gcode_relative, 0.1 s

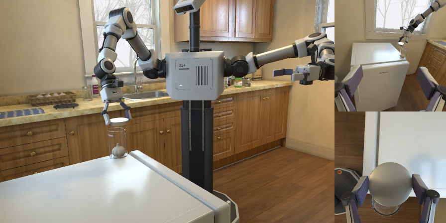R 640 -247 1013, 29 33 -90, 76 -65 0, 78. L 515 366 1167, 39 -92 -7, -91 -40 10, 96. Camera 1520 118 1234, -96 -19 -20, -19 98 -3

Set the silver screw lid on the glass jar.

T1 G91 G1 X0.0 Y0.0 Z0.0 A0.0 B0.0 C0.0 S68.1
T2 G91 G1 X0.5 Y0.0 Z-0.2
